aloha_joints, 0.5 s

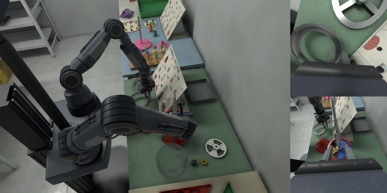R joints 6 39 -6 95 45 52 58, 523 -121 261, 14 75 -64, 98 -18 0, 40. L joints 8 58 -4 99 -38 27 -46, 459 233 41, -3 -2 -100, 94 33 -3, 17. Torso joints 578. Base. Camera 299 -638 1050, 11 65 -75, 96 -27 -10
[0.136, 1.004, -0.065, 1.727, -0.655, 0.467, -0.800, 0.16, 0.100, 0.681, -0.107, 1.663, 0.787, 0.912, 1.014, 0.36, 0.578, 0.000, 0.000, 0.000]

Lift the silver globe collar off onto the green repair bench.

[0.142, 1.012, -0.056, 1.713, -0.647, 0.488, -0.808, 0.00, 0.100, 0.682, -0.107, 1.662, 0.787, 0.913, 1.014, 0.36, 0.578, 0.000, 0.000, 0.001]
